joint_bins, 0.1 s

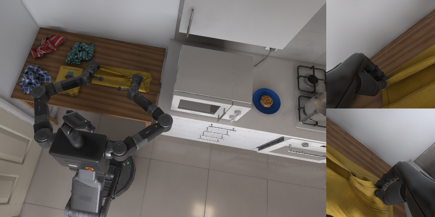R joints 88 48 -89 107 21 -61 78, 635 -190 836, 40 0 -92, 91 1 40, 0, tips 15 38 124, 22 51 126, 6 51 126, -13 47 122, -27 49 109. L joints 86 32 -86 90 19 -61 77, 694 120 818, 40 0 -91, -91 -1 -40, 0, tips 15 -38 125, 21 -51 126, 5 -50 126, -13 -47 122, -28 -49 109. Torso joints 178. Base. Camera -134 -442 2441, 34 1 -94, 16 -99 5

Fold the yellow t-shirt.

130 128 124 127 129 129 130 0 128 128 128 128 128 128 128 128 128 128 128 128 128 128 128 128 128 128 127 132 128 126 0 128 128 128 128 128 128 128 128 128 128 128 128 128 128 128 129 128 128 128
